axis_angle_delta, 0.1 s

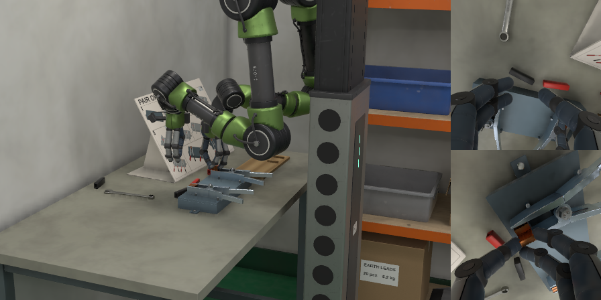R 280 -2 874, -9 21 -97, -93 33 16, 4, tips 0 -13 145, 12 17 147, -12 -2 143. L 356 106 929, 0 0 -100, 17 -99 0, 32, tips 0 25 145, 12 -24 147, -12 -24 147. Base. Camera -585 1971 1549, 37 -89 -28, -92 -39 0

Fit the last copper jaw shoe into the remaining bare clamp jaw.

right position: 0.0 0.0 0.0; gripper: 0.3; thumb: 0.0 -0.1 0.0; index: 0.0 0.1 0.0; middle: 0.0 0.1 0.0
left position: 0.0 0.0 0.0; gripper: 3.2; thumb: 0.0 0.0 0.0; index: 0.0 0.0 0.0; middle: 0.0 0.0 0.1
base: 0.0 0.0 0.0
